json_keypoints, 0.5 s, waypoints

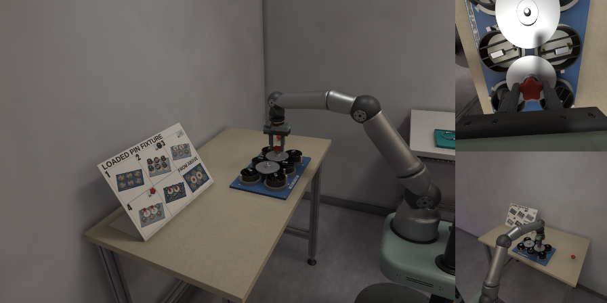R 614 -55 99, 0 0 -100, 100 4 0, 40. Base. Camera 162 1132 699, 47 -77 -43, -87 -48 -8
{"arm": {"points": [614.4, -55.3, 218.6, 584.7, -56.4, 98.6, 644.2, -54.0, 98.6]}, "base": [0.0, 0.0, 0.000]}

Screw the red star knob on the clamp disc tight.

{"arm": {"points": [614.5, -55.4, 218.4, 603.0, -33.3, 98.4, 626.3, -77.3, 98.4]}}
